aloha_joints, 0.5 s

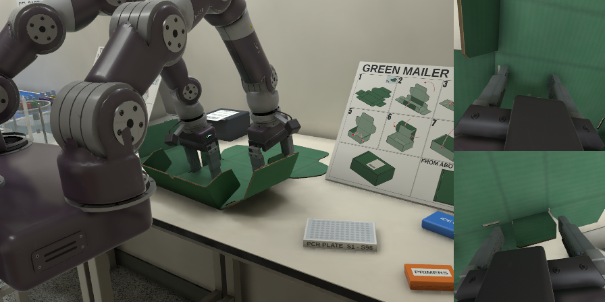R joints -10 49 6 89 -6 26 -73, 557 -114 44, 20 -1 -98, 98 -4 20, 94. L joints -16 45 12 95 -7 17 17, 508 73 17, 19 -2 -98, -8 -100 0, 69. Torso joints 727. Base. Camera -295 -754 448, 69 65 -32, 67 -74 -6
[-0.271, 0.785, 0.214, 1.662, -0.127, 0.291, 0.304, 0.74, -0.170, 0.855, 0.097, 1.547, -0.100, 0.447, -1.271, 1.00, 0.727, 0.000, 0.000, 0.000]

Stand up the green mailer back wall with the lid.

[-0.272, 0.811, 0.224, 1.645, -0.161, 0.271, 0.351, 0.74, -0.181, 0.745, 0.071, 1.615, -0.013, 0.678, -1.336, 1.00, 0.726, 0.000, 0.000, 0.000]
